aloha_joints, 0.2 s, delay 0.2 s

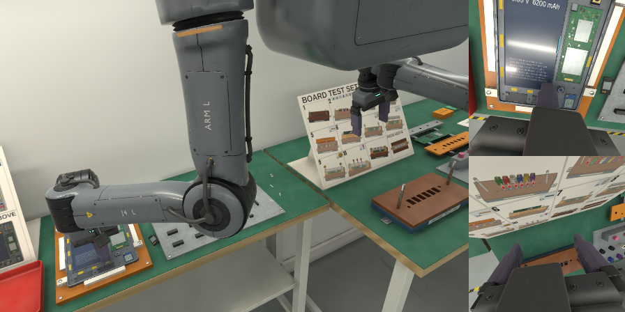R joints -35 10 8 135 3 -100 -1, 239 -351 175, 1 -20 -98, -4 -98 20, 94. L joints -11 -2 49 94 -57 -76 7, 275 462 28, 10 0 -99, -3 -100 0, 0. Torso joints 597. Base. Camera -362 405 587, 78 -38 -49, -46 -89 -6
[-0.190, -0.028, 0.851, 1.648, -0.991, -1.326, 0.118, 0.00, -0.604, 0.171, 0.131, 2.349, 0.048, -1.749, -0.018, 1.00, 0.597, 0.000, 0.000, 0.000]

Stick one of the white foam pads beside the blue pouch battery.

[-0.200, -0.019, 0.835, 1.639, -0.973, -1.311, 0.116, 0.00, -0.604, 0.170, 0.132, 2.349, 0.048, -1.749, -0.019, 1.00, 0.597, 0.000, 0.000, 0.000]
